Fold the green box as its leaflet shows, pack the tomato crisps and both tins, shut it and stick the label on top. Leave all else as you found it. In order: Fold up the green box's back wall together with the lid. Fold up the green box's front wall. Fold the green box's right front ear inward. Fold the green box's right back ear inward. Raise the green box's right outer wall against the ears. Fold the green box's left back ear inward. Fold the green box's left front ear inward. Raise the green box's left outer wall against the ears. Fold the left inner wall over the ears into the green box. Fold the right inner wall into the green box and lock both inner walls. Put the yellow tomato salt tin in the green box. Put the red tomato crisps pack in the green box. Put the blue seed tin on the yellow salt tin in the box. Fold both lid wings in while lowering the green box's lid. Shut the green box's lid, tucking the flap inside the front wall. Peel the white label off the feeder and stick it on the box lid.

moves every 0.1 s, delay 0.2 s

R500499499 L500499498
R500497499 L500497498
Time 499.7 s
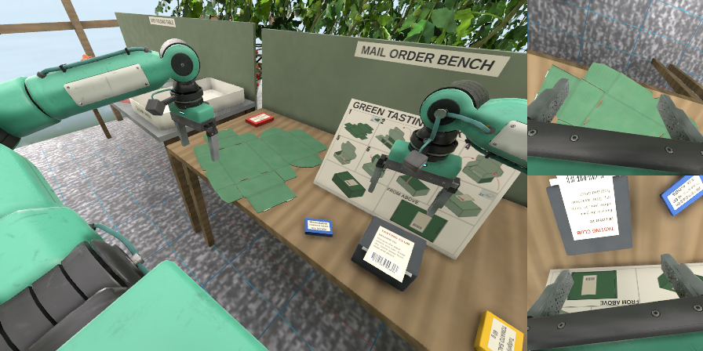C539 R576589336500600500420500561110e626545259 L456581374500600499420500560110e374542333 E537539

R500493498e499494501 L500492499e501491500
R500486498e500487501 L500486499e501485500
R500480498e500482501 L500480498e501479500
R500475499e499480501 L500475498e501475500
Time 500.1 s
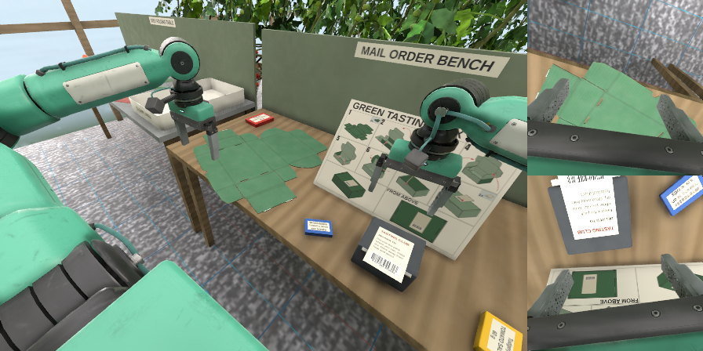C539 R575588336500600499420500560110e626544259 L456580374500600499420500560110e374542333 E537539

R501475499e499480501 L500475498e501474500
R501477499e499479501 L500477498e501475500
R500479498e499480501 L500478498e501477500
R500480498e499482501 L499480499e501479500
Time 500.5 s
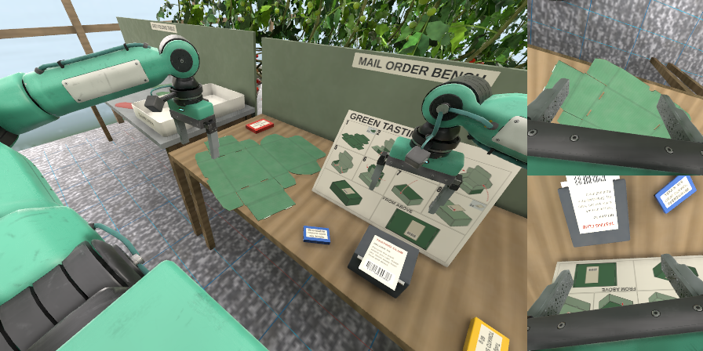C539 R576587336500600500420500560110e626544259 L456579374500600499420500560110e374541333 E537539

R500481499e499483501 L499481499e501480500
R500482499e499483501 L500482498e501480500
R500484498e500485501 L500483498e501481501
R500481498e500483501 L500480498e501479501
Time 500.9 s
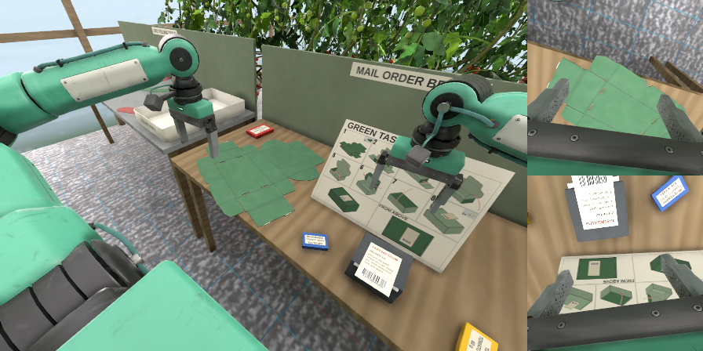C539 R576587336500600500420500560110e626544259 L456579373500600499420500560110e374541332 E537539

R500479499e499480501 L500479498e501477501
R500478499e499479501 L500478498e501477500
R500480498e499482501 L500480499e501479500
R501483498e500485501 L500483499e501481500
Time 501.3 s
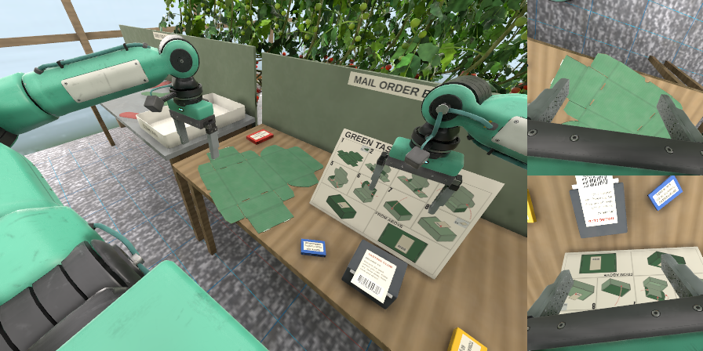C539 R575587336500600500420500560110e626545259 L456579373500600499420500560110e374542332 E537539

R501482499e500484501 L500482498e501480500
R500482499e499483502 L500481498e500480501
R500485498e500483502 L500485498e500483502
R500492498 L500492498e500489501
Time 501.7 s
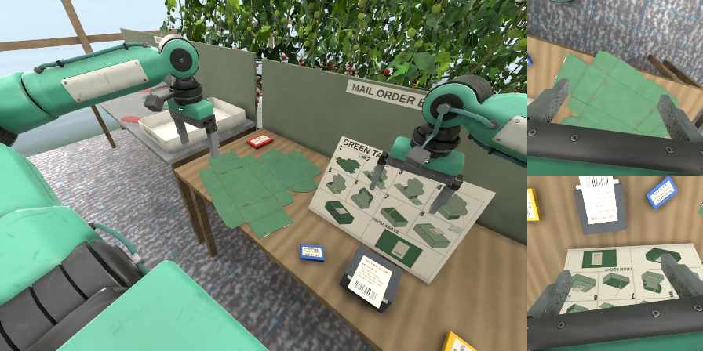C539 R575588336500600499420500560110e626545259 L456580374500600499420500560110e374542332 E537539

hold
hold
hold
hold
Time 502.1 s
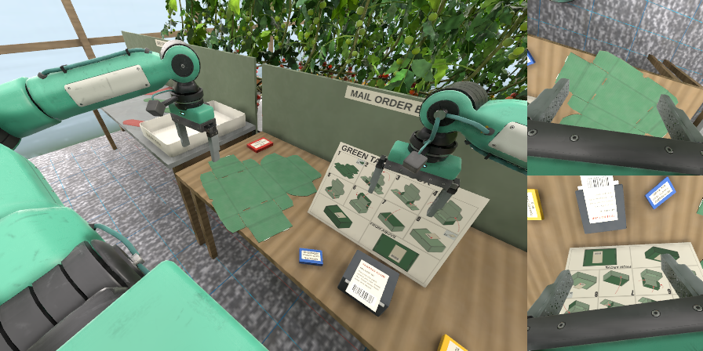C539 R576589336500600499420500561110e626545259 L456581373500600499420500560110e374542333 E537539

hold
E490504
E465515
E432530
E403542
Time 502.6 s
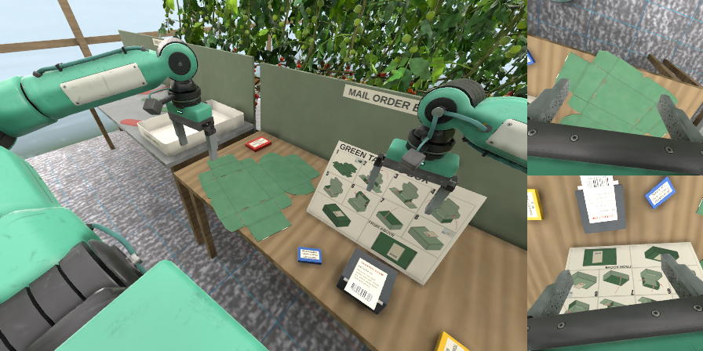C541 R567589342500600499416500554110e624544269 L445580370500600499416500554110e367542323 E532541

E389548
L500499498 E394546
E418536
hold
